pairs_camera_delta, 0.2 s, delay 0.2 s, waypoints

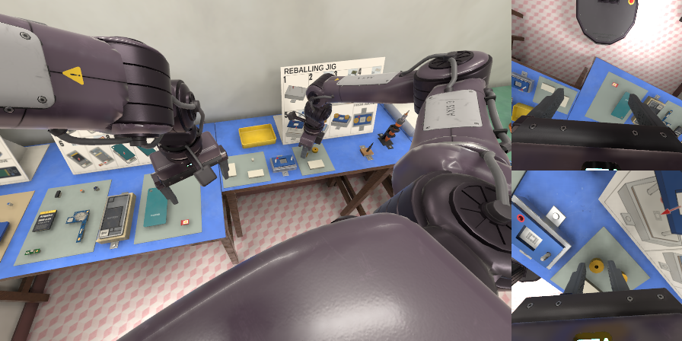R 203 -77 821, 0 57 82, 48 -72 50, 37. L -123 32 444, 0 57 82, -85 43 -30, 110. Camera 663, 0 -57 -82

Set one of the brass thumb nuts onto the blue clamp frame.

R: position x=+0 y=+5 z=+7 rotation rx=+0.1 ry=+0.3 rz=+0.1 | L: position x=+0 y=+0 z=+0 rotation rx=+0.1 ry=+0.0 rz=+0.0
